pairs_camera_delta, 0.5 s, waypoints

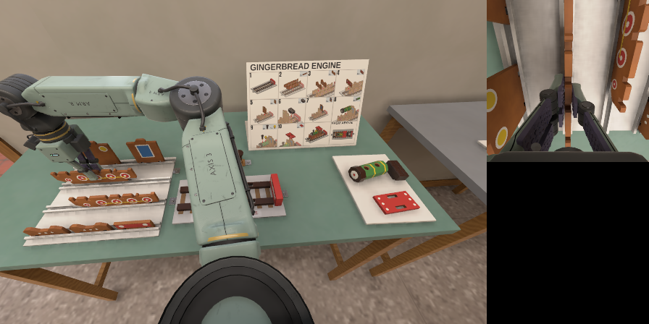R -447 33 561, 0 67 74, 7 74 -67, 8. Base. Head -5 48. Camera 500, 0 -67 -74

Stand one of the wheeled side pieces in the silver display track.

position x=+182 y=+0 z=-10 grip=+1 | base forward=+0 left=+0 turn_left=+0.0
